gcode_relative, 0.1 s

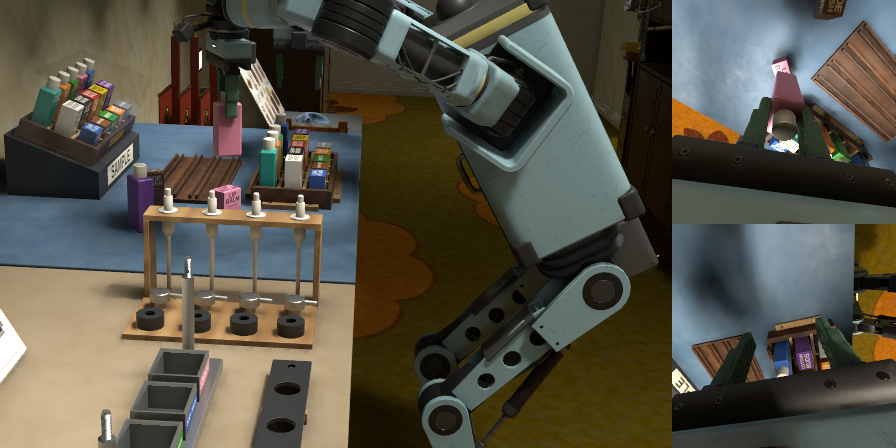R 431 -225 167, 0 -1 -100, -100 0 0, 70. L 523 211 193, -1 0 -100, 42 -91 0, 30. Base. Camera 298 1829 525, 2 -95 -31, -100 -3 4

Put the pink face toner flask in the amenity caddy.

T1 G91 G1 X0.9 Y-11.6 Z1.5
T2 G91 G1 X-3.3 Y-14.7 Z7.4 A0.1 B0.0 C-7.8 S23.5
